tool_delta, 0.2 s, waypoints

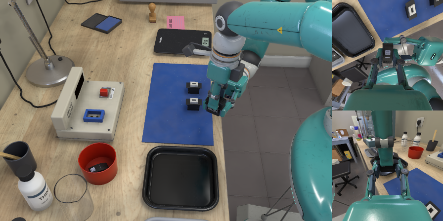R 131 601 601, -54 2 -84, -84 0 54, 38. L 130 572 598, -3 100 0, 54 2 84, 23. Camera 721, 0 72 70, 100 0 0

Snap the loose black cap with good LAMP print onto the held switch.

R506500500500502500491 L499500500500499500477
